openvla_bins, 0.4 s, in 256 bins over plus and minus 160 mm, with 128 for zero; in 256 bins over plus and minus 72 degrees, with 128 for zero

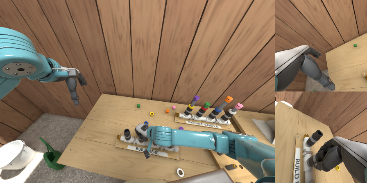R 22 271 554, -1 74 68, -63 -53 57, 32, tips 15 23 124, 21 70 125, 4 71 125. L -239 1 385, 0 73 68, 17 67 -72, 96, tips 15 12 123, 21 -106 124, 4 -106 125. Base. Camera 702, 0 -73 -68

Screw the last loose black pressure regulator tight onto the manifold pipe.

128 128 128 129 136 136 47 128 128 128 128 128 128 128 128 128 128 128 128 128 128 128 255 128 128 128 128 128 128 128 128 128 128 128 128
